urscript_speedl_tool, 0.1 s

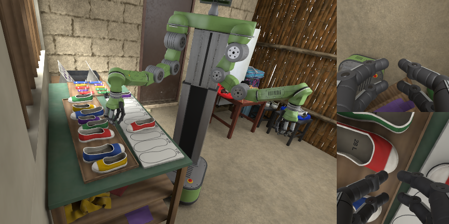R -225 534 880, -4 100 0, 58 2 81, 12, tips 19 -14 147, 18 14 146, -18 14 146, -18 -14 147. L 728 490 904, 0 100 0, -10 0 -99, 12, tips 18 15 147, 18 -14 147, -18 -14 147, -18 14 147. Base. Camera 1420, 6 44 89, 99 -13 0

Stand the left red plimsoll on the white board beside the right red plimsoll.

speedl(in_tool([0.077, -0.123, 0.006, 0.11, -0.01, -1.46]), a=5) # right
rq_move(232) # right
set_thumb([0.000, 0.000, 0.000]) # right
set_index([0.000, 0.000, 0.000]) # right
set_middle([0.000, 0.000, 0.000]) # right
set_ring([0.000, 0.000, 0.000]) # right
speedl(in_tool([-0.003, 0.000, -0.002, 0.00, 0.00, 0.00]), a=5) # left
rq_move(229) # left
set_thumb([0.000, 0.000, 0.000]) # left
set_index([0.000, 0.000, 0.000]) # left
set_middle([0.000, 0.000, 0.000]) # left
set_ring([0.000, 0.000, 0.000]) # left
set_base([0.000, 0.000, 0.00])
